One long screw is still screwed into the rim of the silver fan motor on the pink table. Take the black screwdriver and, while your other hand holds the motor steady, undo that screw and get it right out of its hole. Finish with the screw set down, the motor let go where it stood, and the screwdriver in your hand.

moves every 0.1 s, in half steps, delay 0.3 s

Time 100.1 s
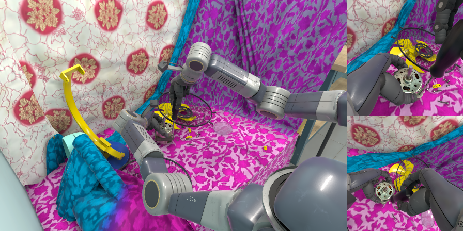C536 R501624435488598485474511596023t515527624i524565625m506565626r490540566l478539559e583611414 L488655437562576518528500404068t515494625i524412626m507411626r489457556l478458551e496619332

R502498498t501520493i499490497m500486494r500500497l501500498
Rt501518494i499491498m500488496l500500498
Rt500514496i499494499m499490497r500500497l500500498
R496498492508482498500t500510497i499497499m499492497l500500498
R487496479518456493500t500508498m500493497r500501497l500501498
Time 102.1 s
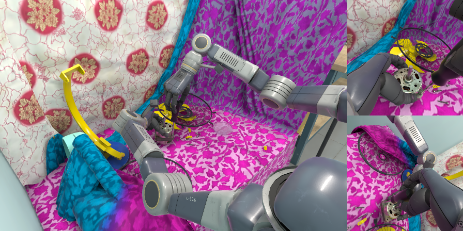C536 R502624429486599502435493424020t515528624i524563625m506564625r490543556l478542551e587604419 L488655437562576518528500404068t515494625i524412626m507411626r489457556l478458551e496619332

Rt500503499i500499499m500498499
Rt500499500i500501500m500501500
Rt500498500i500502500m500502500
Rt500497500i500504500m500503500
Rt500496500i500505500m500504500
Rt500489501i500511501m500512500r500498504l501498502
Rt500492501i500510501r500499503l500499503
Ri500508501r500498507l501498505
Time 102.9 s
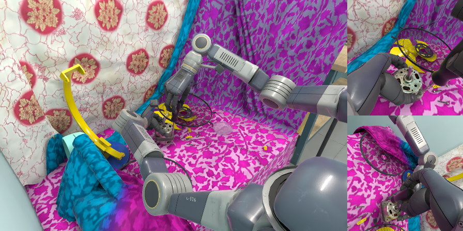C536 R502625429486599503436493424025t515526624i523565624m506566625r490543556l478542551e587604419 L488655437562576518528500404068t515494625i524412626m507411626r489457556l478458551e496619332

Rt500498500m500502500l500499503
Rr500500504l500500502
Rr500500502l500500502
Rr500500502
hold
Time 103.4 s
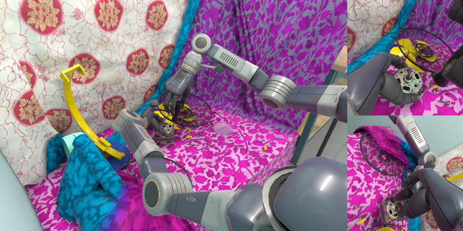C536 R502625429486599503436493424046t515517625i524577626m506578626r490541562l478540556e587604419 L488655437562576518528500404068t515494625i524412626m507411626r489457556l478458551e496619332

Rr500500502l500500502
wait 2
R504498498496526500500l501499501
R506498498492558502500e544544504
R506498498490582503500
R504498498486598503500
R502498496484604505500
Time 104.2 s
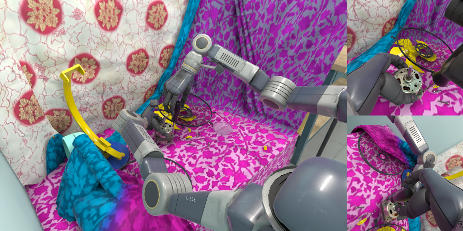C536 R502624429487599503430492429046t515516625i524577626m506578626r490541566l478540559e588606419 L488655437562576518528500404068t515494625i524412626m507411626r489457556l478458551e496619332

R500498496486604505500
R500498496484606505500
R500498496484608505500
R502498498484608503500
R500498498484606503500e439482481
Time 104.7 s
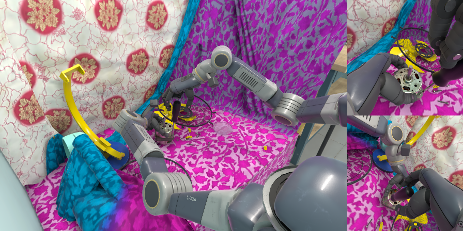C536 R503625429486599503402486513046t515516625i524577626m506578626r490541566l479539560e599621416 L488655437562576518528500404068t515494625i524412626m507411626r489457556l478458551e496618332

R500498498486592503500
R502498498490572501500
R502498498494542500500
hold
hold
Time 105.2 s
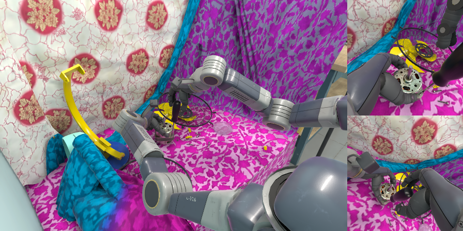C536 R502624429484599503457491590046t515516625i524577626m506578626r490541566l479539560e587620410 L488655437562576518528500404068t515494625i524412626m507411626r489457556l478458551e496618333

R504500498500500500500t500504500i500496500m500496500
R502500498t500512500i500488500m500488500
Rt500512500i500487500m500488500
Rt500504499i500497499m500498499
Rt501515496i499493498m500493497r500500498l500501498
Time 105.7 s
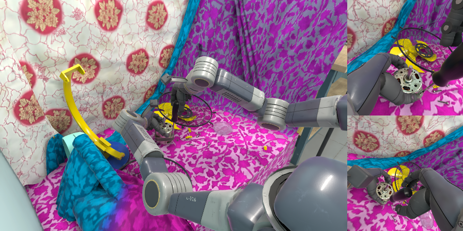C536 R503624428484599503475493597045t515517625i524577626m506577626r490541566l479539560e583619408 L488655437562576518528500404068t515494625i524412626m507411626r489457556l478458551e496618332

Rt502524492i498488496m500488495r500500497l501500497
Rt503531488i498483495m499483494l501500497
Rt503531487i498485495m499481493r500500497l501500497
Rt502525491i499490497m499485495r500500497
Rt501517494i499495498m500489496l500500498
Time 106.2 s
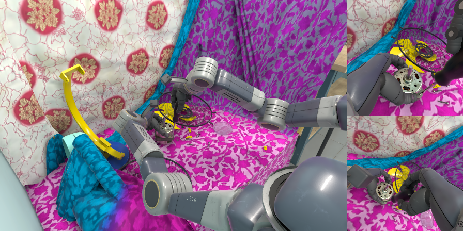C536 R503624428484599503475493596019t516531623i523563624m506567624r490541565l479539558e583619408 L488655437562576518528500404068t515494625i524412626m507411626r489457556l478458551e496618332

Rt500514496i500497499m501491497r500500497l500500498
Rt500510497i500498500m501493498l500500498
Rt500507498i500499500m501494498r499500497l500501498
R500498500500498498500t499505498i499500500m500495498r499501497l500501498
R490498501501476490500t499504499
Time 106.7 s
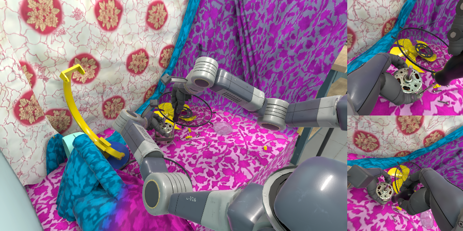C536 R503624428484599503475493596017t516532623i523562624m505567625r491540561l479539555e583619408 L488655437562576518528500404068t515494625i524412626m507411626r489457556l478458551e496618332

R478498503501448482500l500501499
R478498505503420480500t499507498i500499500m500494498r500501499l500501499
R482500503503400484500t500511497i500498499m500493498e524484529
R488500501503392490500t500513496i500497499m500492497r500501499e529486528
R496500502500392496500t500515496i500496499m500491497r500501499
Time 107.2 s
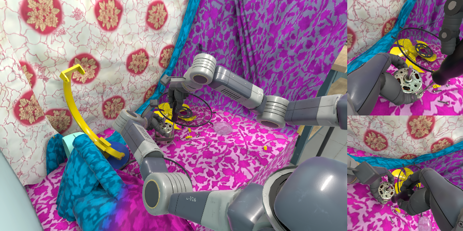C536 R500624429491600501456495590020t516530624i523562625m506566625r490541557l479541552e583616410 L488655437562576518528500404068t515494625i524412626m507411626r489457556l478458551e496618332

R502500500500392500500i500495499
R506500500500390504500t500516496i499495499m499489497
R512500505499392510500t500515496m499490497
R518502507497396514500t499512496i499497499m500492497
R522502507499410516500t499509497i500498499m500493497
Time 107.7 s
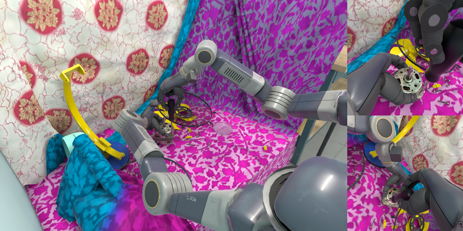C536 R497624430501600500401501511018t516531624i524562624m506566625r490542556l478541551e588612416 L488655437562576518528500404068t515494625i524412626m507411626r489457556l478458551e496618332

R522502505499426518500t499507498i500499500m500494498
R514502503499454512500t499507498m500493498
R506500498t499508498m500492498
hold
R502500498500500500500
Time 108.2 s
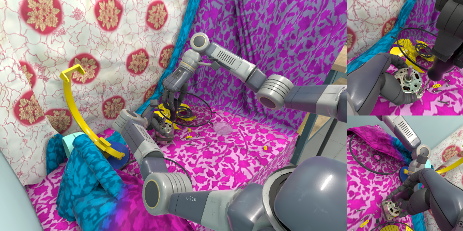C536 R501624431489599495430489429018t515531624i524562624m506567625r490542556l478541551e583602418 L488655437562576518528500404068t515494625i524412626m507411626r489457556l478458551e496618332

Rt499507498m500494497
Rt499506499i500499500m500494498
Rt499505499i500500499m500495499
Rt500502500i500500499m500498500
Rt500500499i500501500m500501500
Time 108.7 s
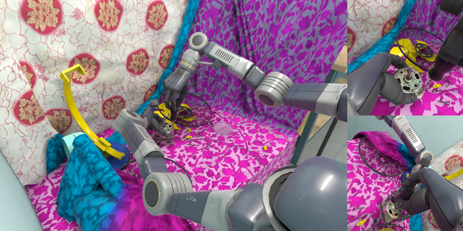C536 R501624432487599494436487424019t515531624i523562625m506567625r490542556l478541551e582600417 L488655437562576518528500404068t515494625i524412626m507411626r489457556l478458551e496618332

Rt500498500i500502501m500502500
Rt500497500i500503501m500503500
Rt500496500i500504500m500504500
Rt500489500i500511500m500509500r500500503l500500502
Rt500489500i500512500r500499504l500499503
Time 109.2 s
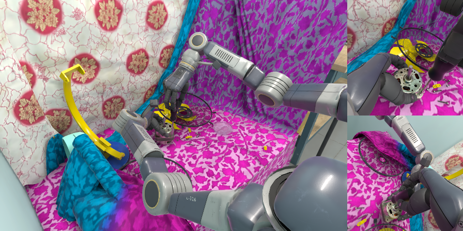C536 R501624432488599494436488424022t515529624i524564625m506569626r490542556l478541551e582600417 L488655437562576518528500404068t515494625i524412626m507411626r489457556l478458551e496618332

Rr500498507l501498506
hold
Rr500500504l500500503
Rr500500502l500500502
Rr500500502l500500502
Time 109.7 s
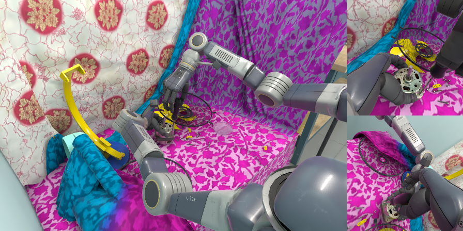C536 R501624432488599494436487424045t515517624i524577625m506578626r490541561l479540555e582601417 L488655437562576518528500404068t515494625i524412626m507411626r489457556l478458551e496618332

hold
Rr500500502
Rl500500501
hold
hold
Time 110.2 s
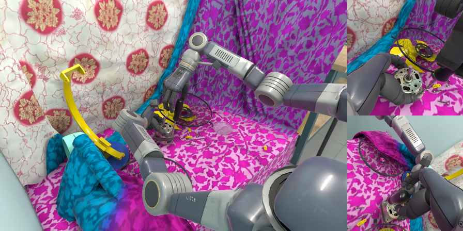C536 R501624432488599494436487424046t515516624i524577625m506578626r490541566l478539559e582600417 L488655437562576518528500404068t515494625i524412626m507411626r489457556l478458551e496618332

R506500498500504500500
R512500499500510500500
R514500499496530498500
R514500499494552498500
R510500499490576497500e554566499
R504498498486594499500
R502498496484602499500
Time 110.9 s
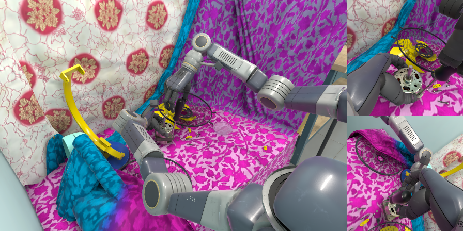C536 R503624432488599494428487432046t515516624i524577625m506578626r490541566l478539560e586605418 L488655437562576518528500404068t515494625i524412626m507411626r489457556l478458551e496618332

R502498496484606497500
R500496496484606497500
R500496496482604497500
R502498498482604497500
R502500498482604497500
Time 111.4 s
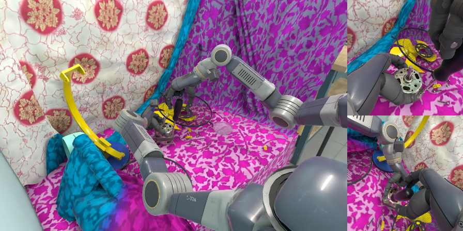C536 R504625432485599494402486514047t515516624i524577625m506578626r490541566l478539560e598622415 L488655437562576518528500404068t515494625i524412626m507411626r489457556l478458551e496618332

R500498498484592497500
R500498498486574497500e451474487
R502498498492544498500
hold
hold
